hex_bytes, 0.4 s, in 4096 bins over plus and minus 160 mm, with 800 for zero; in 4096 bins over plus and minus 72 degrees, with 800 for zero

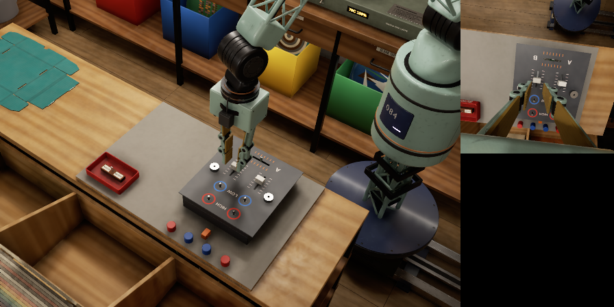R 48 1021 884, -1 100 0, 82 1 -58, 33. Base. Camera 1154, 3 75 66, 100 -4 0

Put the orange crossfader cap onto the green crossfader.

3D28E37C27FC8027FBD19800800800
